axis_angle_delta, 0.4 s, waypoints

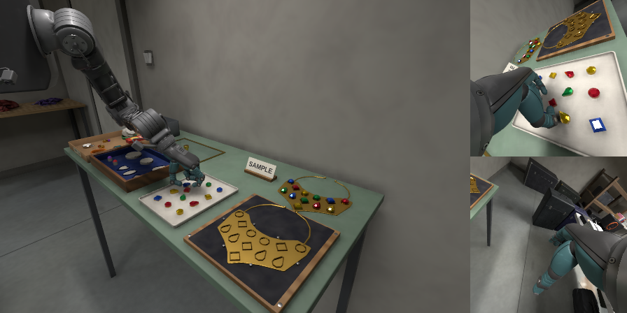R 383 70 203, 0 0 -100, 100 0 0, 96, tips 15 -12 123, 21 106 124, 4 106 125, -13 107 122. L 297 472 18, -1 0 -100, -58 -82 0, 18, tips 17 -24 107, 17 -70 108, 6 -43 74, -10 -40 66. Base. Camera 948 322 394, -83 40 -39, 44 90 -2

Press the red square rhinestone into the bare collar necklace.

right position: 0.0 0.0 0.0
left position: -0.1 0.0 -0.5; gripper: 1.8; thumb: 0.0 0.1 0.0; index: 0.1 0.1 0.0; middle: 0.0 0.1 0.0; ring: 0.0 0.0 0.1
base: 0.0 0.0 0.0
